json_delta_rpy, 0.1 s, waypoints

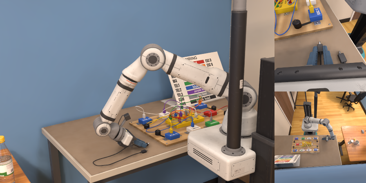R 322 330 837, -8 -83 -55, -100 10 -1, 14. Base. Camera -1082 1056 1576, 85 -43 -29, -46 -89 -3

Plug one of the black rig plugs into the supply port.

{"arm": {"position": {"x": 4.7, "y": -10.5, "z": 55.5}, "rotation": {"roll": 2.4, "pitch": 6.6, "yaw": -3.1}, "grip": 0.00}, "base": {"forward": 0.1, "left": 0.0, "turn_left": 0.0}}
